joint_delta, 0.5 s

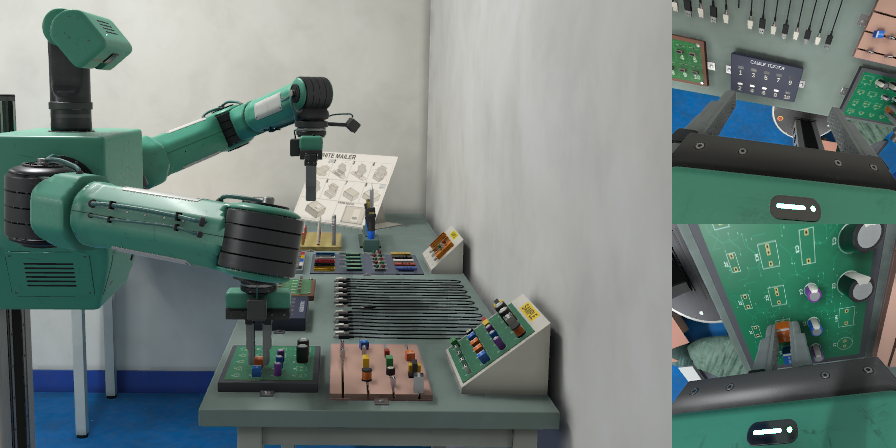R joints 87 33 -102 129 80 -82 9, 391 -89 40, 0 -1 -100, 100 -3 0, 14. L joints 112 59 -89 116 -71 102 -121, 481 281 292, 0 0 -100, 0 -100 0, 110. Torso joints 570. Camera 487 -1586 503, 3 99 -15, 100 -2 1

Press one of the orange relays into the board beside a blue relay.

R481498486488476511495486 L499497499495499500497500 T499
